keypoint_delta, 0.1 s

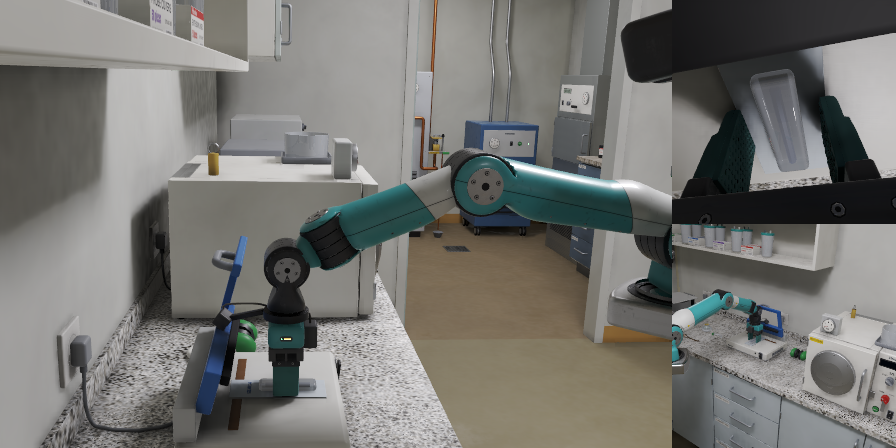R -68 468 981, 0 100 0, -8 0 100, 52. Camera 547, 1 22 98, 100 -2 0

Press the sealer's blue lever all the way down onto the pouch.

R500496500
